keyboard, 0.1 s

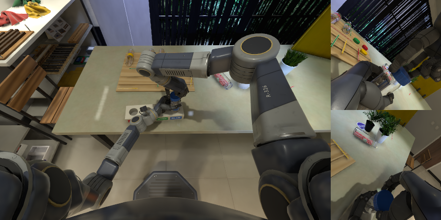R 51 489 401, 1 100 1, 99 -1 16, 43, tips 13 14 124, 24 71 125, 6 73 125, -10 43 55, -22 42 51. L 70 547 396, 100 0 3, 3 4 -100, 21, tips 16 -30 123, 22 -66 124, 5 -65 125, -12 -70 121, -28 -88 110. Base. Head 0 57. Camera 669, 0 84 54, 100 0 0

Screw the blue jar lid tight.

R> x15 thumb -2 -12 5 index 1 5 1 middle 0 5 2 L> x15 thumb -1 8 4 index 0 -7 3 middle 0 -2 1 ring 0 -1 0
